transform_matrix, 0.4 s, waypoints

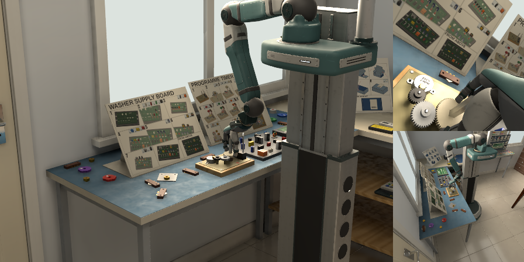R 36 -329 840, 8 -2 -100, -24 -97 0, 35, tips 15 8 124, 15 73 125, 6 45 65. Base. Camera 1612 1185 1625, -65 -70 -31, -73 68 -1
matrix: 0.968 -0.237 0.079 0.036 -0.236 -0.972 -0.022 -0.329 0.082 0.002 -0.997 0.840; gripper: 0.035; thumb: 0.015 0.008 0.124; index: 0.015 0.073 0.125; middle: 0.006 0.045 0.065
base: 0.000 0.000 0.000

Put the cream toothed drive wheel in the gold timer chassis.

matrix: 0.968 -0.237 0.079 0.037 -0.236 -0.971 -0.022 -0.329 0.082 0.003 -0.997 0.840; gripper: 0.041; thumb: 0.015 0.004 0.124; index: 0.015 0.077 0.125
